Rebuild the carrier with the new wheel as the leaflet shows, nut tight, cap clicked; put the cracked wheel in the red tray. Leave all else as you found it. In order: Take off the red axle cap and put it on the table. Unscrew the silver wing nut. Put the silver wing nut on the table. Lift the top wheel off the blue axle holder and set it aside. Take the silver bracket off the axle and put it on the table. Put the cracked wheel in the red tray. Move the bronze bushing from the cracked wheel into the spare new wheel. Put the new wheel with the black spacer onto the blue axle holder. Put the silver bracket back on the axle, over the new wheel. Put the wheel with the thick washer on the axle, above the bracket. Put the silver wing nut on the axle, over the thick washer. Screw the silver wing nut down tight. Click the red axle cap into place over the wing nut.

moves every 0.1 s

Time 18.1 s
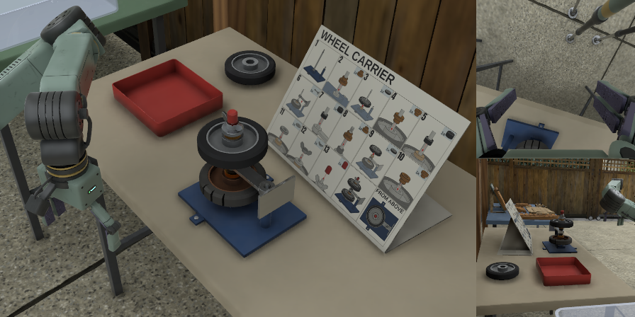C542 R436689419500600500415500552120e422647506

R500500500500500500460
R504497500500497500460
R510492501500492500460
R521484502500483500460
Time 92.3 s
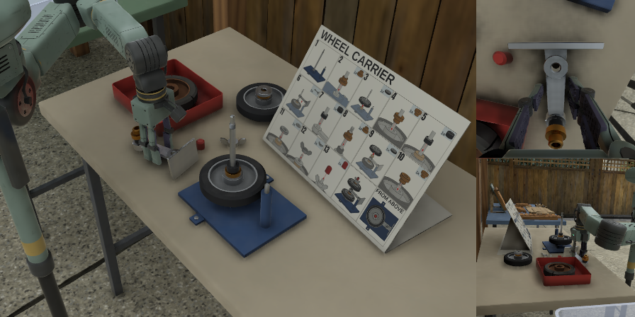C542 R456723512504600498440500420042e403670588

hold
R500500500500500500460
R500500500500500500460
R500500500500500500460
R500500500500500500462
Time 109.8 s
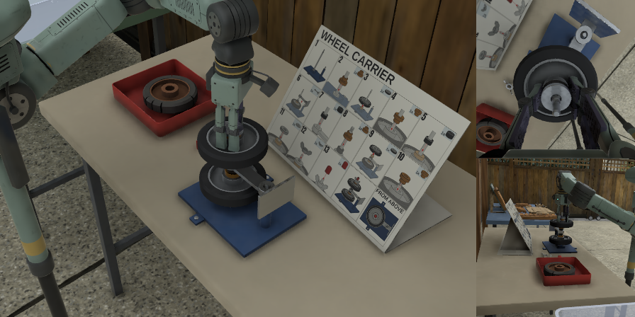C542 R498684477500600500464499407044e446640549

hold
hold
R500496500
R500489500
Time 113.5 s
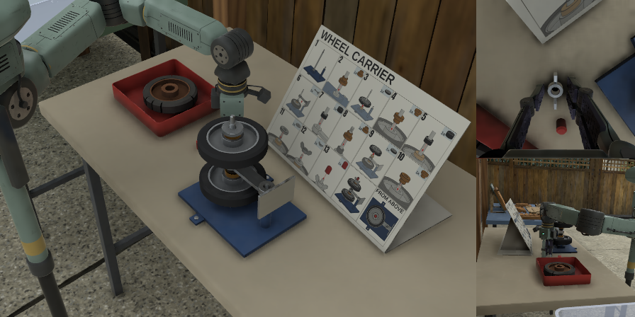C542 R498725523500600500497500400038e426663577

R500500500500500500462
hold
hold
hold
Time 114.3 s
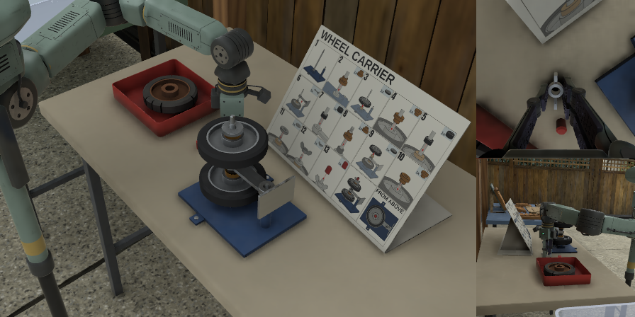C542 R498725523500600500497500400023e426663577

hold
hold
R500492500
R500482499
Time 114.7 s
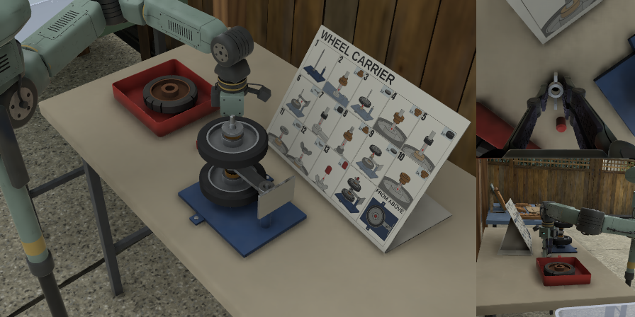C542 R498722523500600500498500400023e426662577

R500467495
R500456491
R500449486
R500448483
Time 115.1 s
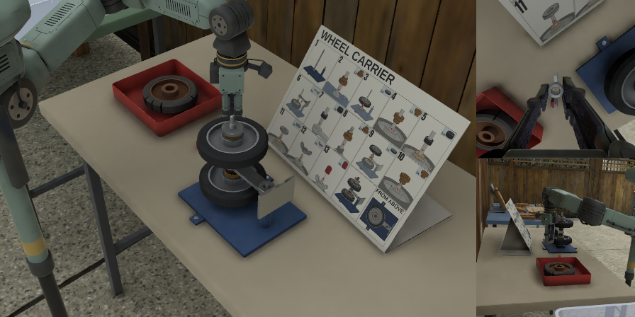C542 R498703518500600500498500400023e426653574

R500449482
R500450482
R500451479
R501452475
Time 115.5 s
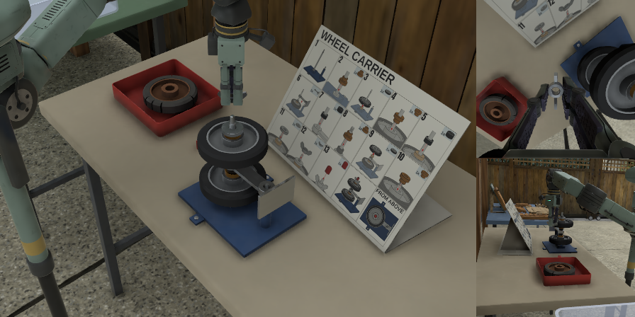C542 R498681510500600500498500400023e430641567

R501457470
R500461463
R500470457
R501478454e519488470
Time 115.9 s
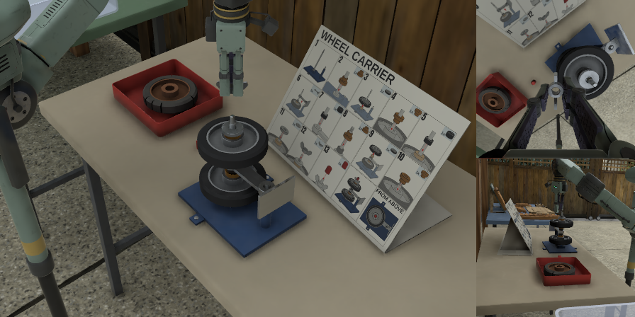C542 R498665493500600500498500400023e436632555

R501488458e520498475
R501497465e521508481
R501503475e517510487
R501506483
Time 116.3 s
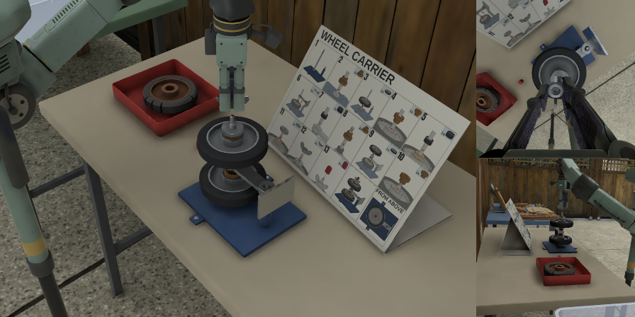C542 R498664479500600500498500400023e444633545

R500504492
hold
R500500500
hold
R500501500
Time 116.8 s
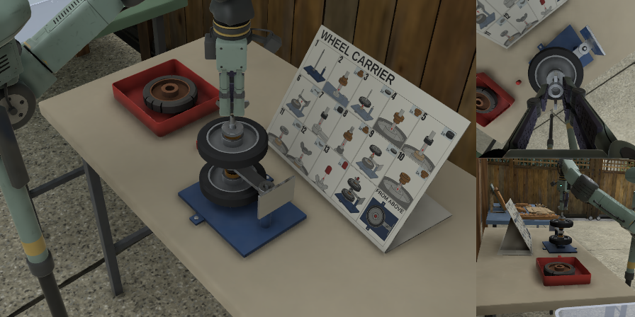C542 R498665477500600500498500400023e445633544

R500505500
R500510500
R500515500
R500517500
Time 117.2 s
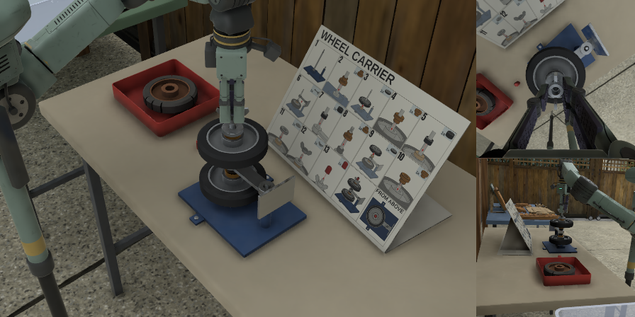C542 R498670477500600500498500400023e446635545

R500514500
R500510500499503500500
R500505500500514500500
R501501500500526500500
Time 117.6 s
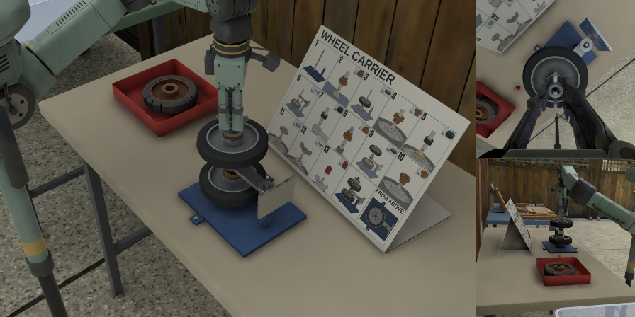C542 R498673477500600500483500401023e446637547

R501501500500534500500
R501501500500536500500
R501501500500531500500
R500501500500523500500
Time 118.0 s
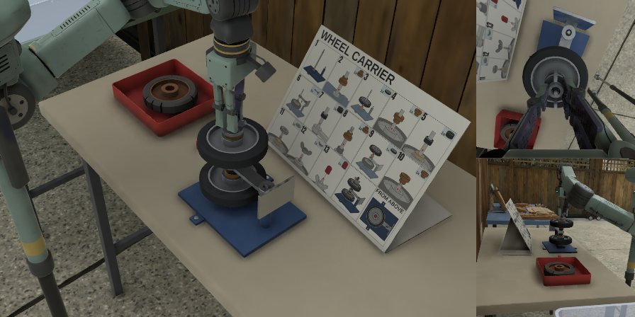C542 R498673477500600500439500420023e449642547

R500501500500512500500
R500501500500505500500
hold
hold
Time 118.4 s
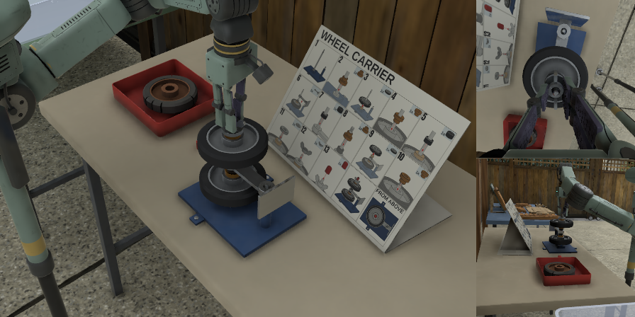C542 R498673477500600500434500425023e449643547

R500501500500500500537
hold
hold
hold
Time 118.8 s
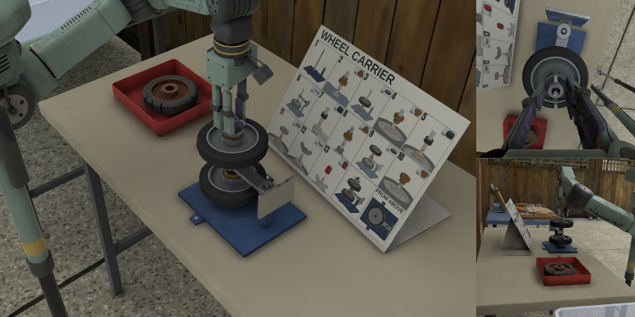C542 R498674477500600500434500425038e449643547

R500500500
hold
hold
hold
R500500499
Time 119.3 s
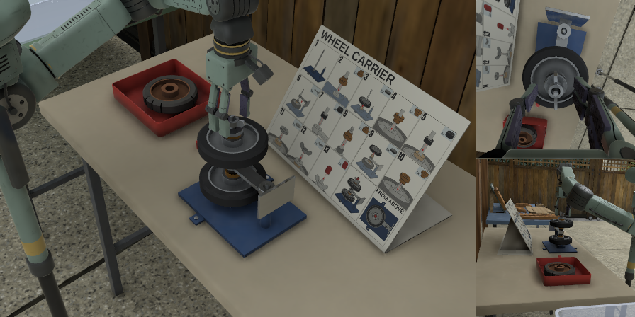C542 R498674477500600500434500425060e449643547

R497501496
R495502491
R500501486500497500500
R505500482500495500500
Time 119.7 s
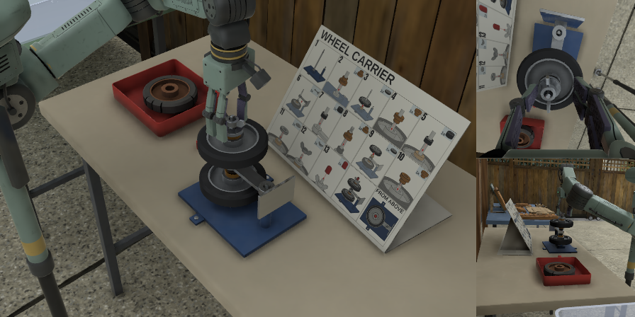C542 R497674474500600500435500424060e450642545

R504500479500494500500
R498500477500493500500
R489499481500493500500
R482499488499493500500e499499501
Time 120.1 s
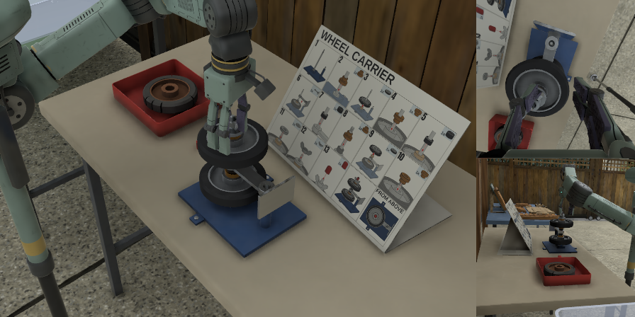C542 R496674465500600500443500418060e453640539

R478500499499493500500
R479500509500493500500
R486500516500493500500
R495500521500492500500
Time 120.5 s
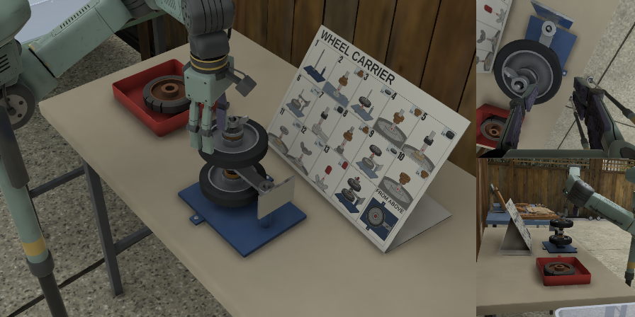C542 R488674468501600500452500412060e449639544

R506500520500492501500
R515501517500493501500
R523501509500493500500
R527500500500493499500
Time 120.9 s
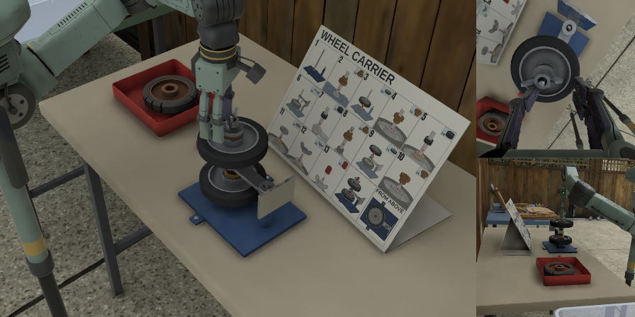C542 R494674475500600500462500407060e447640547

R525500488500493500500
R518500481500493500500
R508500478500493499500
R498500477500493499500
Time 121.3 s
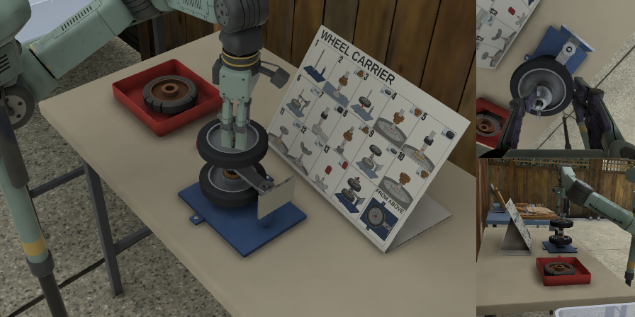C542 R501674468499600500473500404061e452639539

R488499482500493499500
R481499489500493500500
R477499500500493500500
R479499509500493500500
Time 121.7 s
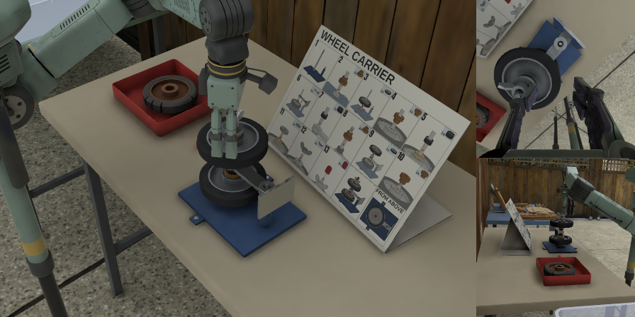C542 R495674463500600500483500401060e450636538

R487500517500493500500e490501518
R496500521500493500500
R507500521500493501500
R517500518500492501500
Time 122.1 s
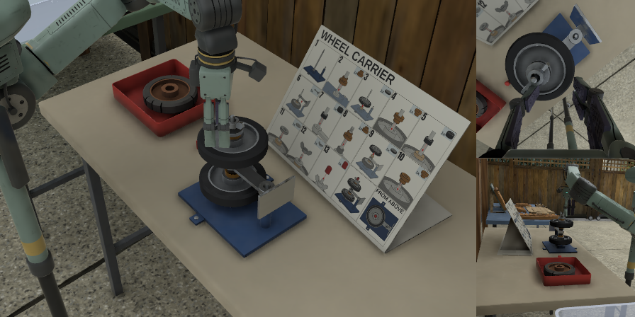C542 R493674471500600500494500400059e447636545

R524501509500492500500
R528501500500493500500
R524500490500494500500
R518500483500493499500
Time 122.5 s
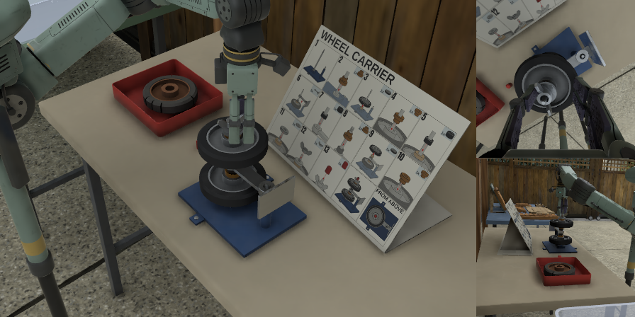C542 R503674472499600500505500400060e450637540

R507500478500493498500
R496500478500493499500
R486499483499493499500
R479500490499493500500
